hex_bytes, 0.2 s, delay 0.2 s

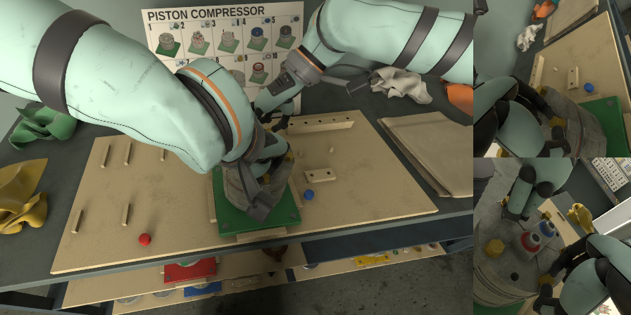R 58 296 297, 0 100 0, -96 0 -28, 3, tips 15 26 90, 16 47 91, 5 36 56. L 46 297 196, -1 100 0, -72 -1 -70, 3, tips 14 -26 90, 15 -48 91, 5 -36 56. Base. Head -1 37. Camera 459, 0 78 63, 100 0 0

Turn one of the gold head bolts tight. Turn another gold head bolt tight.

7FD7F28047F27F7CE3FFF80080080080080080080080E7F280B7F37FF803800CE4FFF8008008008008008008007F97F2800800800800800
